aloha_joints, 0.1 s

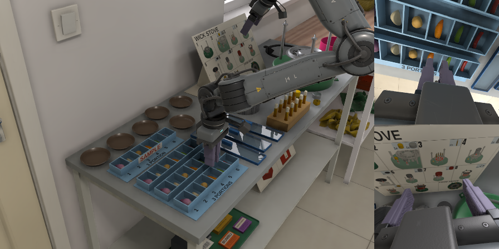R joints 5 64 -40 133 -53 -64 109, 349 -277 255, 48 -7 -87, 8 -99 12, 94. L joints -45 -6 26 114 -37 -65 15, 113 338 68, 0 0 -100, 7 -100 0, 15. Torso joints 628. Base. Camera -356 1075 739, 51 -67 -53, -80 -60 0
[-0.786, -0.106, 0.456, 1.981, -0.643, -1.143, 0.269, 0.16, 0.093, 1.111, -0.696, 2.327, -0.920, -1.115, 1.908, 1.00, 0.628, 0.000, 0.000, 0.000]

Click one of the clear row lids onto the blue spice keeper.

[-0.742, -0.073, 0.352, 1.990, -0.560, -1.212, 0.274, 0.16, 0.093, 1.111, -0.696, 2.327, -0.921, -1.115, 1.909, 1.00, 0.628, 0.000, 0.000, 0.000]
